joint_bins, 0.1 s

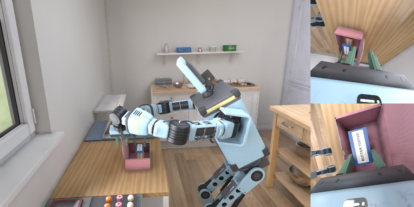R joints 106 20 -76 83 -89 75 -32, 562 4 899, 0 46 -89, 100 2 1, 53. L joints 128 35 -89 62 -65 87 -60, 640 224 1022, 1 -41 -91, 100 3 0, 36. Torso joints 381. Base. Camera 460 1387 1567, 0 -96 -27, -100 1 -3

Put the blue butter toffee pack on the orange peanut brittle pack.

124 128 126 127 125 124 126 114 128 128 128 128 128 128 128 83 128 128 128 128
